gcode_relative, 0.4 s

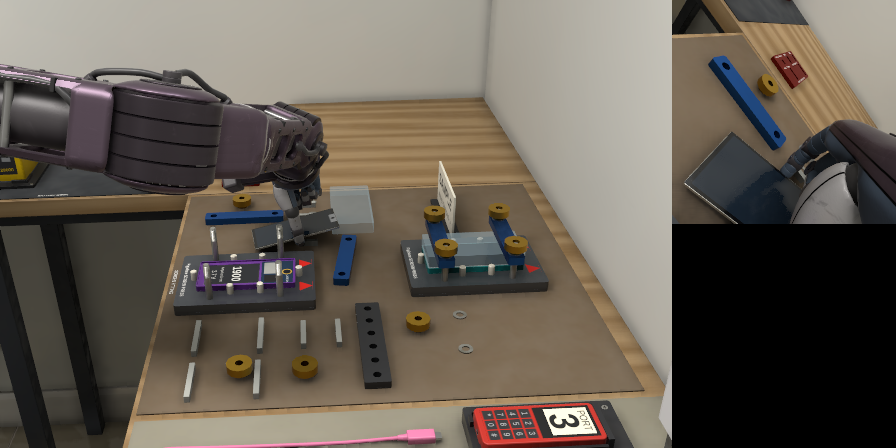R 527 -87 26, 15 0 -99, 25 97 4, 34, tips 13 6 105, 13 70 105, 5 36 57, -8 35 52, -18 34 47. Base. Camera 190 -968 537, 36 80 -48, 91 -42 -2

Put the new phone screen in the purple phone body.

G91 G1 X-0.1 Y-0.8 Z16.8 A0.0 B0.0 C0.0 S19.7
